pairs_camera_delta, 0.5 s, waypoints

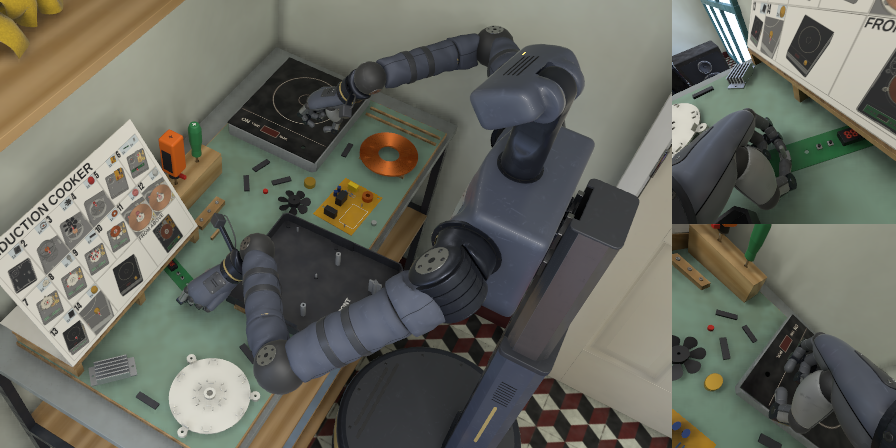R -42 -233 1814, -8 61 79, -93 -33 16, 11, tips 17 28 107, 17 66 108, 6 44 74, -10 40 66, -21 39 60. L -317 156 1646, -37 30 88, 71 -53 47, 3, tips 18 -34 106, 19 -58 108, 6 -45 63, -10 -42 56, -22 -42 51. Base. Camera 2253, 8 -61 -79

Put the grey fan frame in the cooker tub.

R: position x=+0 y=+0 z=+0 thumb thumb_x=+0 thumb_y=+0 thumb_z=+0 index index_x=+0 index_y=+1 index_z=+0 middle middle_x=+0 middle_y=+0 middle_z=+1 ring ring_x=+0 ring_y=+0 ring_z=+0 little little_x=+0 little_y=+0 little_z=+0 | L: position x=+4 y=-62 z=+47 rotation rx=+5.8 ry=-9.1 rz=-17.1 grip=-3 thumb thumb_x=+3 thumb_y=-15 thumb_z=-7 index index_x=+3 index_y=+15 index_z=-10 middle middle_x=+0 middle_y=+0 middle_z=+0 ring ring_x=+0 ring_y=+0 ring_z=+0 little little_x=+0 little_y=+0 little_z=+0 | base forward=+0 left=+0 turn_left=+0.0
